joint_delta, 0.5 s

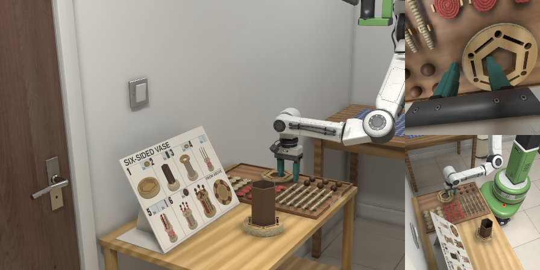R joints -86 34 83 89 -34 -93 96, 714 181 25, 0 0 -100, 100 -6 0, 51. Torso joints 548. Base. Camera -40 2018 774, 50 -82 -28, -86 -51 -3

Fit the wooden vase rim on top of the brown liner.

R502498500494502506502496
